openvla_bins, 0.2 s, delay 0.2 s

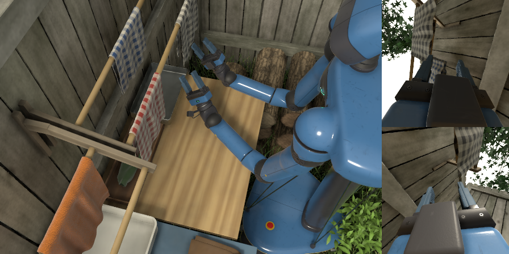R 40 -364 1577, -62 -62 -47, 70 -18 -69, 60. L -11 -211 1497, -48 -83 -28, -71 18 68, 60. Base. Camera 1423, -5 -53 -85

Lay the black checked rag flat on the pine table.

127 123 120 128 128 128 162 128 123 119 128 128 128 163 128 128 128
